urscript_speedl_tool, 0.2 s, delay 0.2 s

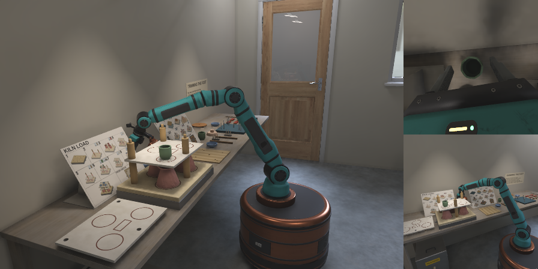R -456 564 1675, -46 88 12, 26 0 97, 84. Base. Camera 648, -1 27 96, 100 3 0

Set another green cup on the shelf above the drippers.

speedl(in_tool([-0.029, 0.001, 0.057, 0.00, 0.00, 0.00]), a=5)
rq_move(59)
set_base([0.000, 0.000, 0.00])
